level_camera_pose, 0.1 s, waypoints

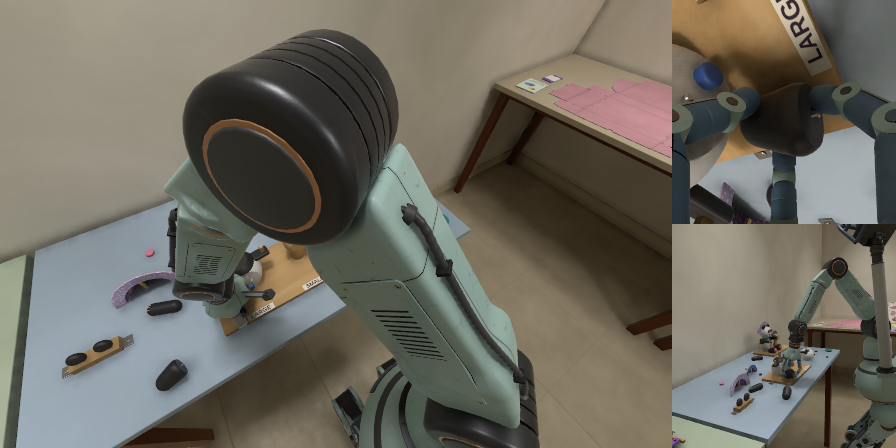R -241 629 240, -11 98 16, -49 9 -87, 38, tips 0 -27 146, 24 13 146, -24 14 146. Base. Head -31 52. Camera 675, 0 79 62, 100 0 0
R440657310489598516451509413038t500500500i500500500m500500500 B500500500 E500500

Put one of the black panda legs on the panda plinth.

R440659310490598517452510413024t500510497i487493494m512491495 E504500
